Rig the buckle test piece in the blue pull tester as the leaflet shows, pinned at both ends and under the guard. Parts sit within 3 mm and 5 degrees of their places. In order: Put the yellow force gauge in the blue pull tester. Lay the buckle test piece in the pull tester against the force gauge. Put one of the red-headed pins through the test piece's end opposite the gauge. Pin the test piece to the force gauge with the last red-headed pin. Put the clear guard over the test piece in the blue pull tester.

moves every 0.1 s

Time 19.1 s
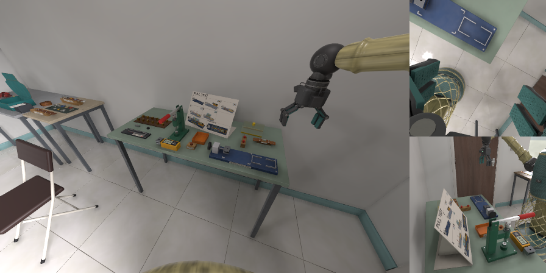C536 R597571372500600500599500485112e648496264

R499500500
B504500500
B515500500
B530500500
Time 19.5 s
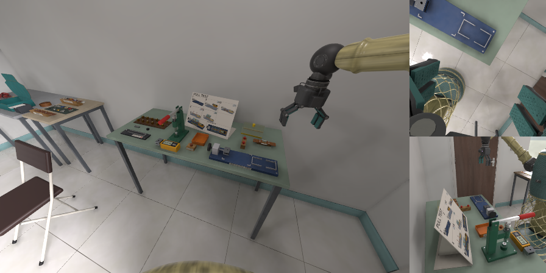C535 R597571372500600501599500485112e648497264

B542500500
B551500500
B556500499
B556500499
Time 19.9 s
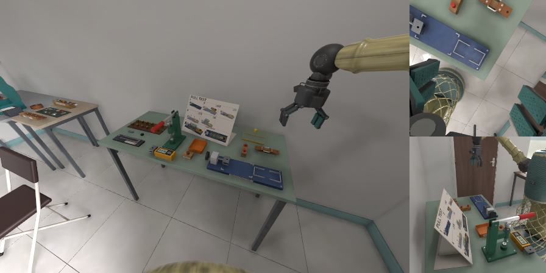C536 R597571372500600500599500485112e648496261

B552500500
B544500500
B532500500
B518500500
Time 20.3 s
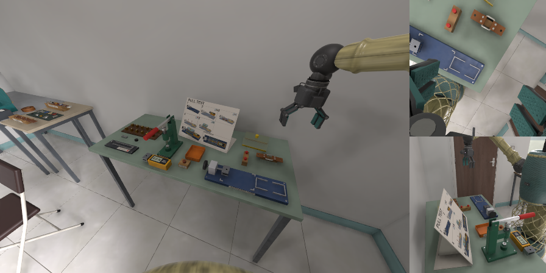C536 R597572372500600500599500485112e648496262

hold
hold
hold
R500500501
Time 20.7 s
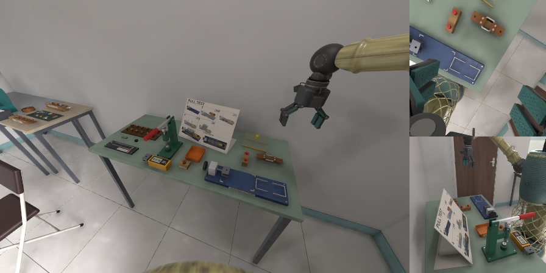C536 R597571372500600500599500485112e648496264

hold
hold
hold
hold
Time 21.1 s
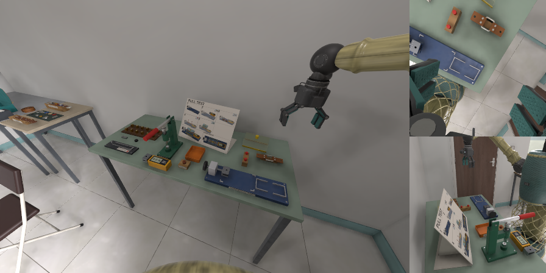C536 R597571372500600500599500485112e648496264

hold
R492503501500498500464
R482506502501495501500
R470510504502493501500
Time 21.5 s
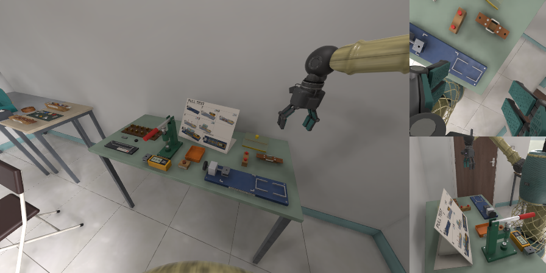C536 R592573372499600501599501490079e647496266

R461513506502490501500e490499518
R454515506503488501500e489501523
R451517507503487502500
R451517507503487502500
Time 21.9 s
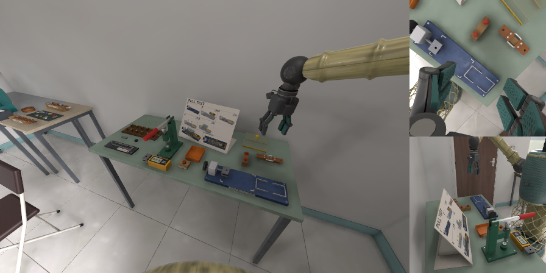C536 R571580375497600504600502508076e641495275

R450517507503487502500e483501526
R450517507503487502500e484503528
R450518508503487503500e482503528
R450517507503487503500e480503528
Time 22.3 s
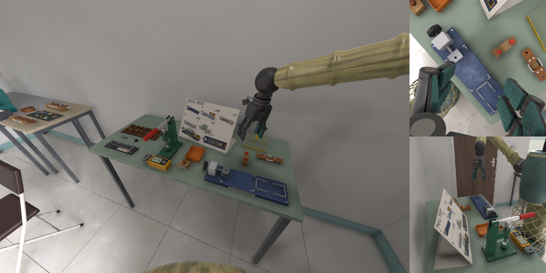C536 R550588378493599508596504528076e632495288

R450517507503487502500e479505529
R450517507504487502500e478505529
R450518507504487503500e477506529
R451517507503487503500e475507529
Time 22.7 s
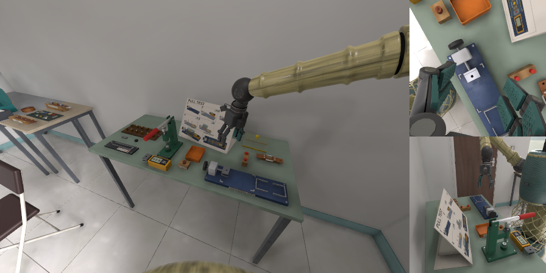C536 R530595381490599510590505544076e622497301

R451517507503487502500e474509529
R450517507503487502500e473510529
R450517508503487502500e472511528
R450517508504487503500e471512527
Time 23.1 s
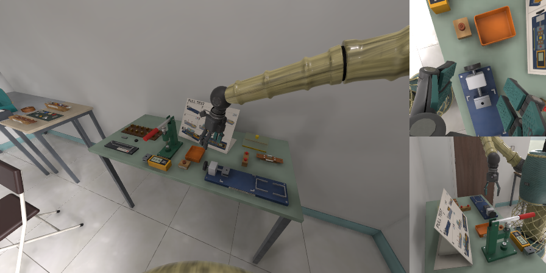C536 R506603384484598512577505563076e609501314

R450518507504487503500e471514527
R450517508503487502500e470515527
R451517508503487502500e468517526
R450517508504487502500e468518524
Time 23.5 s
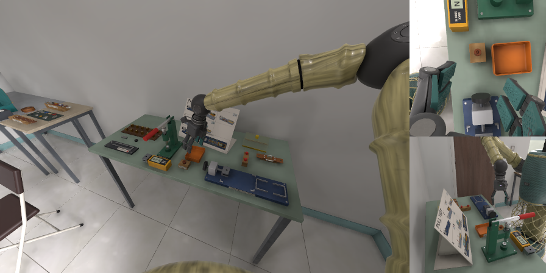C536 R484611387479597512563504578076e595508325

R450517507504487502500
R450517507503487503500
R451518508503487503500e468523522
R453520508504486502500e468526522
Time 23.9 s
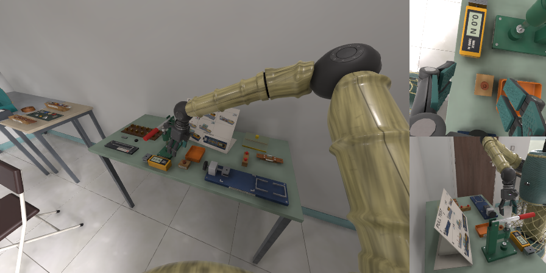C536 R462619390474596511546502589076e580517335

R455523507504487502500e468527520
R461528506502492502500
R469529505
R480523503
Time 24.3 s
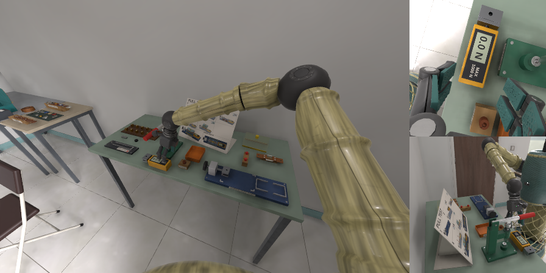C536 R446631392472595510536501593076e566528342

R489515502
R496507501
R500503501501500500500
hold
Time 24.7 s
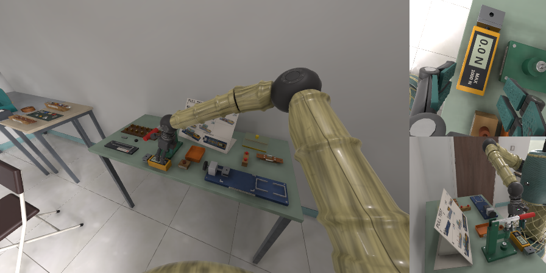C536 R444634392471595511536500593076e562530344

R500499500
hold
hold
R496508499500500500494e498507503
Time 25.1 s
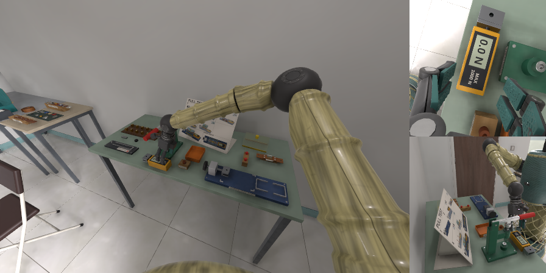C536 R444634393471595512536500593076e562529344

R492516499
R490522500
R490523501
R492521501
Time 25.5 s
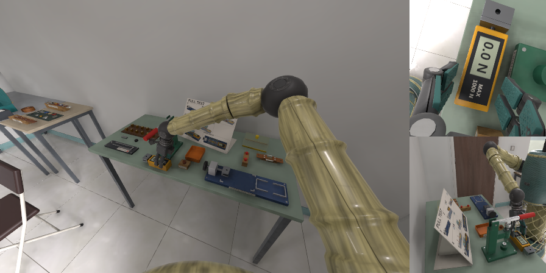C536 R440643392471595511536500593070e557535346

R495516502
R497509501500500501500
hold
R500499499500500500500
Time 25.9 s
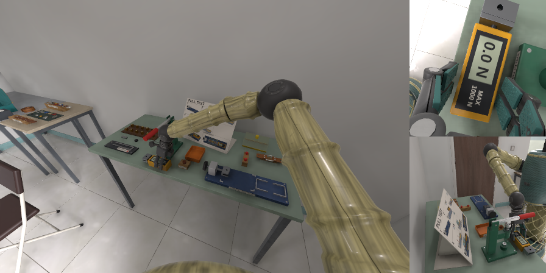C536 R439647393471595511536500593070e555537347

R500499499500500500476
hold
hold
hold
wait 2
